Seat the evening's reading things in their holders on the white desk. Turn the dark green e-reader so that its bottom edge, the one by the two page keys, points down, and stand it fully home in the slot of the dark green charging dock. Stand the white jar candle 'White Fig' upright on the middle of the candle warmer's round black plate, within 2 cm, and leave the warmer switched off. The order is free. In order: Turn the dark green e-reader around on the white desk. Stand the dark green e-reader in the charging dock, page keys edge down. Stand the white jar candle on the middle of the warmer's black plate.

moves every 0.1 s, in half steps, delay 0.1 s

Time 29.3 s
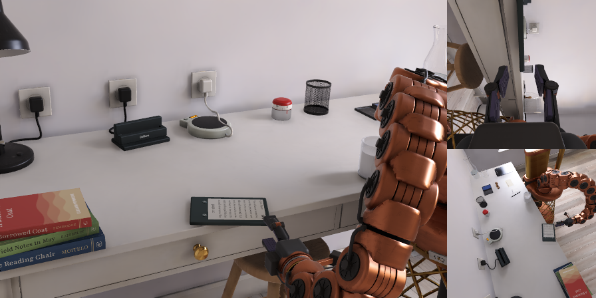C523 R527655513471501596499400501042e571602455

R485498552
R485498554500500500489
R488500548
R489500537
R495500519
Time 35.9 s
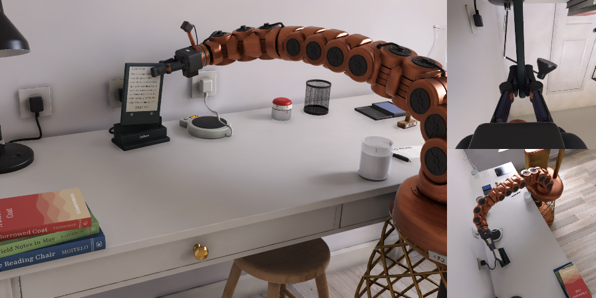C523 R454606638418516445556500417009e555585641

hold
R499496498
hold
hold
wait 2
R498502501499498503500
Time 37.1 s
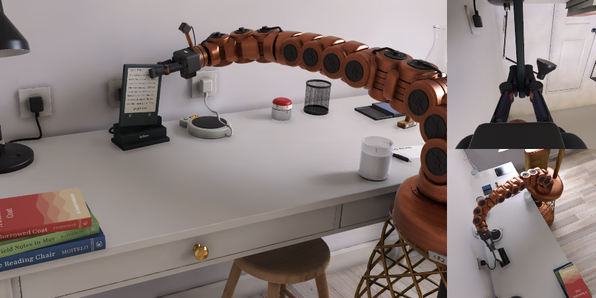C523 R453607639419516443557500418009e553590642

R501510502
R503508501
R505506502
R508502503
R509504505502500499500
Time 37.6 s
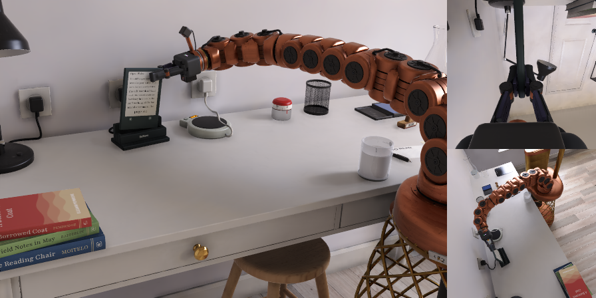C523 R453609639419516444557500418009e553591643

R505506502501500497500
R499506498502500495500
R494504496502500495500
R491504495504500494500
R491504495502500495500
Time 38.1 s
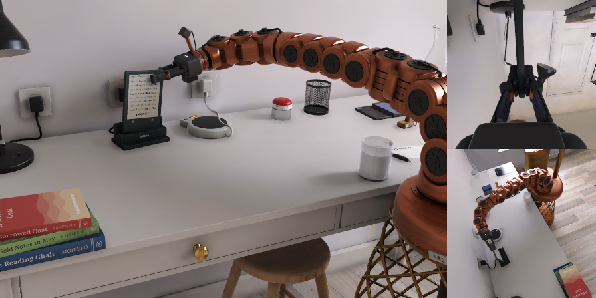C523 R453611639420521444557500418009e553590642

R491506495502500495500
R492508497500500496500
R492508497500500494500
R491508495
R495508498498500496500
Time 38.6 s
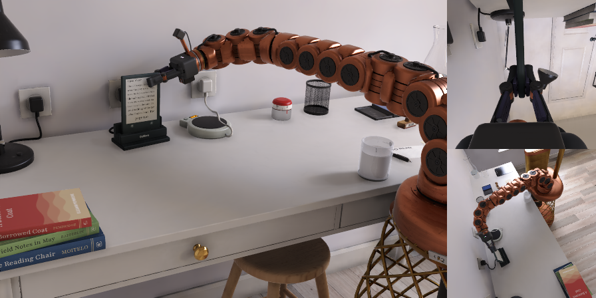C523 R451613638421525444557497418009e551591641

R496508500
R497508499
R499508498
R500512500
R500500500
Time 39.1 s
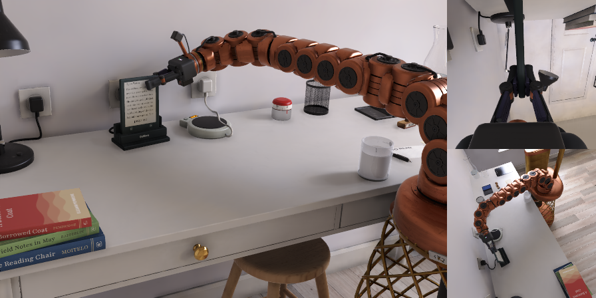C523 R450615638421526444557497418009e549593641

hold
hold
hold
hold
hold
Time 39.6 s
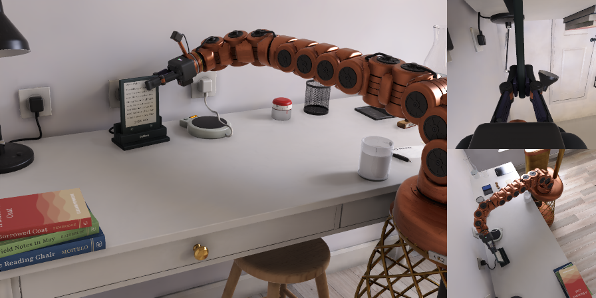C523 R450615638421526444557496418009e549593641

R500500500500500500527
hold
hold
hold
hold
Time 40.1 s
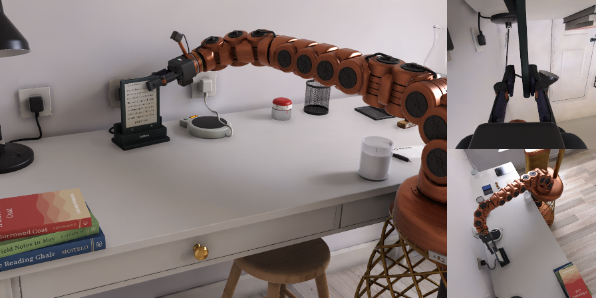C523 R450615638421526444557496418030e549593641

hold
hold
hold
hold
R519492514500500500506
